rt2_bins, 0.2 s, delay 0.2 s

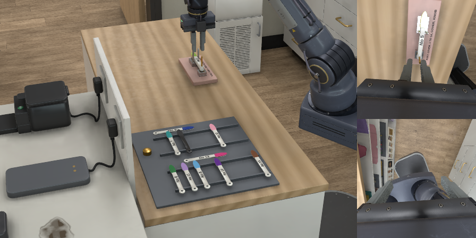R 251 -170 281, 0 0 -100, -31 -95 0, 110. L 551 226 122, 0 0 -100, -54 -84 0, 18. Base. Camera -666 1672 1000, 57 -63 -53, -75 -66 -2

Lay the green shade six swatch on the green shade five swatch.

0 128 128 128 128 128 128 0 106 158 125 128 128 128 213 128 128 128
